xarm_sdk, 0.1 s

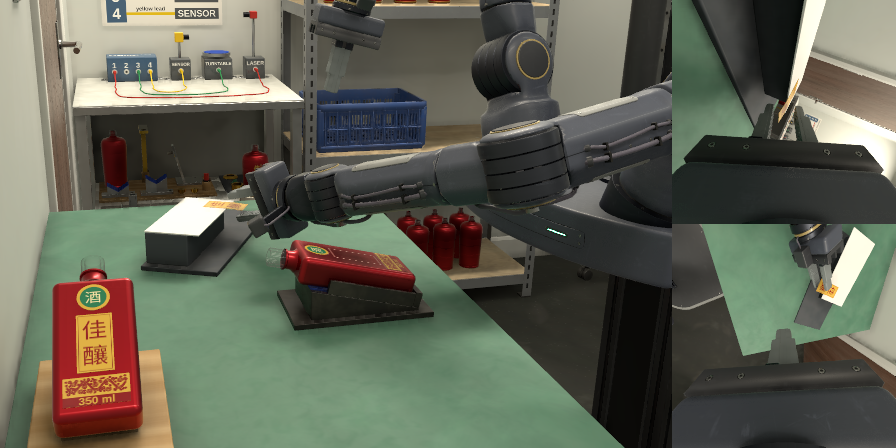R 378 -280 1068, 24 -6 -97, 94 -23 25, 0. L 547 -275 885, 24 -92 -30, 28 -23 93, 29. Base. Camera 1059 929 1291, -47 -82 -32, -87 49 2
right.set_servo_cartesian([378.0, -280.2, 1068.1, 165.7, -0.2, 76.1])
right.set_gripper_position(0)
left.set_servo_cartesian([547.5, -275.1, 884.9, 108.0, 11.8, 18.6])
left.set_gripper_position(224)
base.move(0.0, 0.0, 0.0)

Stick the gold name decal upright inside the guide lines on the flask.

right.set_servo_cartesian([378.0, -280.0, 1068.2, 165.7, -0.1, 76.1])
right.set_gripper_position(3)
left.set_servo_cartesian([547.3, -275.2, 885.0, 107.9, 11.8, 18.6])
left.set_gripper_position(0)
base.move(0.0, -0.1, 0.0)
